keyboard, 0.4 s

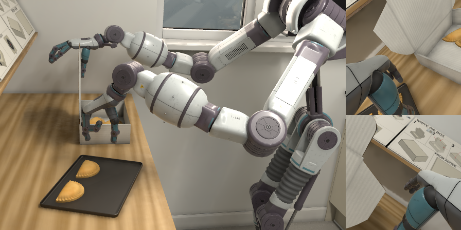R -432 455 1774, -45 88 -17, -83 -48 -28, 119, tips 21 -14 152, 30 130 154, 6 130 154. L -208 562 1282, 7 100 -2, 98 -7 -20, 46, tips 22 -12 153, 21 -103 154, 9 -54 93. Base. Camera 1507, 2 34 94, 100 -6 0

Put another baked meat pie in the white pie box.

L> a15 f20 s66 q6 l1
